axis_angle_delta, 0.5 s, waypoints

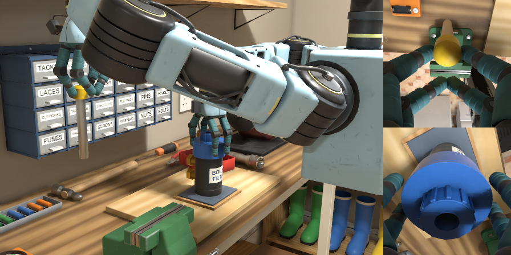R 430 -67 161, 0 0 -100, -92 40 0, 87, tips 19 -52 131, 19 51 131, -19 52 131, -19 -51 131. L 467 304 350, 0 -1 -100, 5 -100 1, 22, tips 19 19 131, 19 -19 131, -19 -6 127, -19 6 127. Base. Camera -144 830 474, 56 -79 -24, -82 -58 1

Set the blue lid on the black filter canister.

right position: 0.0 -0.1 0.0; rotation: 0.00 0.00 1.00 72.6; gripper: 8.5; thumb: 0.0 0.2 0.0; index: 0.0 0.0 0.0; middle: 0.0 -0.1 0.0; ring: 0.0 0.1 0.0
left position: 0.0 0.0 0.1; rotation: 0.39 -0.92 0.03 0.1; gripper: 0.7; thumb: 0.0 -1.3 -0.5; index: 0.2 2.0 -0.8; middle: 0.0 0.6 -0.3; ring: 0.0 -0.6 -0.3
base: 0.0 0.0 0.0
